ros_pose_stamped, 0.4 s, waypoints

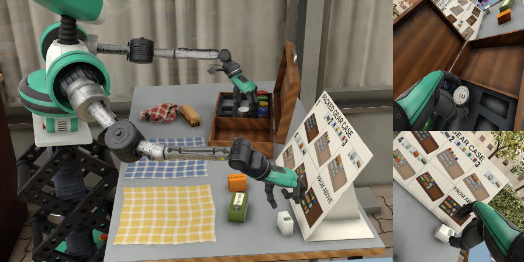R 512 -713 920, 16 -2 -99, 98 -12 16, 47, tips 15 16 125, 24 78 126, 7 78 126, -10 40 66, -22 39 59. L 673 -85 897, 3 -5 -100, -44 90 -6, 55, tips 15 -11 124, 24 -81 125, 7 -82 126, -10 -41 64, -22 -39 58. Base. Camera -50 -1663 1702, 28 84 -46, 94 -33 -3
right_pose: {position: {x: 0.5115, y: -0.7128, z: 0.9204}, orientation: {x: 0.747, y: 0.660, z: 0.053, w: 0.061}}
right_gripper: {position: 0.0469}
right_thumb: {thumb_x: 0.0150, thumb_y: 0.0157, thumb_z: 0.1247}
right_index: {index_x: 0.0235, index_y: 0.0776, index_z: 0.1257}
right_middle: {middle_x: 0.0067, middle_y: 0.0776, middle_z: 0.1259}
right_ring: {ring_x: -0.0096, ring_y: 0.0403, ring_z: 0.0658}
right_little: {little_x: -0.0216, little_y: 0.0391, little_z: 0.0594}
left_pose: {position: {x: 0.6733, y: -0.0850, z: 0.8971}, orientation: {x: -0.225, y: 0.974, z: -0.029, w: 0.006}}
left_gripper: {position: 0.0552}
left_thumb: {thumb_x: 0.0146, thumb_y: -0.0114, thumb_z: 0.1243}
left_index: {index_x: 0.0239, index_y: -0.0814, index_z: 0.1254}
left_middle: {middle_x: 0.0066, middle_y: -0.0818, middle_z: 0.1257}
left_ring: {ring_x: -0.0102, ring_y: -0.0409, ring_z: 0.0643}
left_little: {little_x: -0.0218, little_y: -0.0389, little_z: 0.0581}
base: {forward: 0.0000, left: 0.0000, turn_left: 0.000}

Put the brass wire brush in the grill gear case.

right_pose: {position: {x: 0.5115, y: -0.7127, z: 0.9206}, orientation: {x: 0.747, y: 0.660, z: 0.053, w: 0.062}}
right_gripper: {position: 0.0470}
right_thumb: {thumb_x: 0.0149, thumb_y: 0.0160, thumb_z: 0.1247}
right_index: {index_x: 0.0235, index_y: 0.0774, index_z: 0.1257}
right_middle: {middle_x: 0.0068, middle_y: 0.0775, middle_z: 0.1259}
right_ring: {ring_x: -0.0097, ring_y: 0.0404, ring_z: 0.0654}
right_little: {little_x: -0.0213, little_y: 0.0393, little_z: 0.0592}
left_pose: {position: {x: 0.6624, y: -0.0775, z: 0.9348}, orientation: {x: -0.225, y: 0.974, z: -0.029, w: 0.007}}
left_gripper: {position: 0.0555}
left_thumb: {thumb_x: 0.0147, thumb_y: -0.0115, thumb_z: 0.1243}
left_index: {index_x: 0.0239, index_y: -0.0816, index_z: 0.1255}
left_middle: {middle_x: 0.0065, middle_y: -0.0827, middle_z: 0.1257}
left_ring: {ring_x: -0.0102, ring_y: -0.0399, ring_z: 0.0660}
left_little: {little_x: -0.0207, little_y: -0.0389, little_z: 0.0597}
